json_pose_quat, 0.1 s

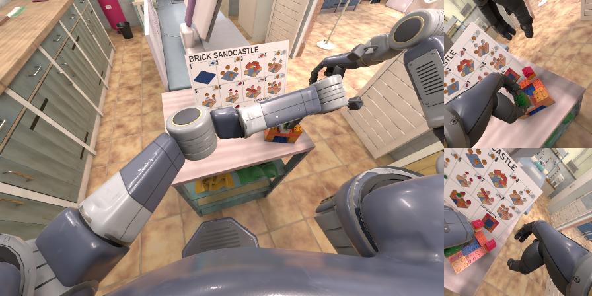R 509 -442 1051, 1 0 -100, 98 20 1, 49, tips 15 15 124, 24 78 125, 6 79 125, -10 40 66, -21 39 60. L 439 -328 966, 0 0 -100, -97 25 0, 25, tips 15 -26 124, 24 -66 125, 6 -67 125, -10 -43 56, -22 -41 51. Base. Camera 102 -15 1389, 53 -9 -84, -17 -99 0
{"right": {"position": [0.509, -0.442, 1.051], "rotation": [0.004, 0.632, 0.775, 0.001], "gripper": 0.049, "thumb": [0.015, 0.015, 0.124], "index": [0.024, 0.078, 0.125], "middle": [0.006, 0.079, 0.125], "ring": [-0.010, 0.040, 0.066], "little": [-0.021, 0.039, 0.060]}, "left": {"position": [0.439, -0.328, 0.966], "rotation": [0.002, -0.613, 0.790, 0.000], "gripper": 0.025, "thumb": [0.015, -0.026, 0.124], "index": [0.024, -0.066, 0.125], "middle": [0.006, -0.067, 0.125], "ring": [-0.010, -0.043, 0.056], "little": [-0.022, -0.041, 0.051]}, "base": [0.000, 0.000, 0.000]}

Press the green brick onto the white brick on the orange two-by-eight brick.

{"right": {"gripper": 0.048, "index": [0.023, 0.078, 0.125], "ring": [-0.010, 0.040, 0.065]}, "left": {"position": [0.440, -0.327, 0.960], "rotation": [0.000, -0.613, 0.790, -0.002], "gripper": 0.010, "thumb": [0.020, -0.062, 0.109], "index": [0.021, -0.046, 0.118], "middle": [0.005, -0.049, 0.117], "little": [-0.021, -0.041, 0.052]}}
